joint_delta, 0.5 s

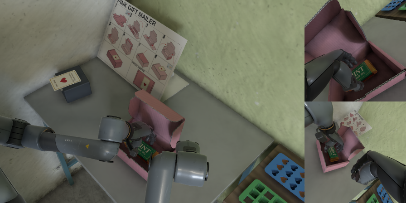R joints 12 40 -6 127 55 -84 -3, 524 -208 181, 3 4 -100, 76 65 5, 0, tips 15 41 123, 24 54 125, 6 56 124, -13 54 121. L joints 25 13 -51 101 -5 -88 62, 535 -17 58, 0 0 -100, -100 -7 0, 59, tips 17 -9 124, 27 -84 125, 6 -84 125, -16 -84 121. Torso joints 668. Base. Camera 138 -507 1024, 44 49 -75, 74 -68 0

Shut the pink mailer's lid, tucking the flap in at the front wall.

R724435324504284299926541t502477501i502522500m500519500r498521499 L436594559714545437407499t499499500i501500500m500500500r500500500 B500500500
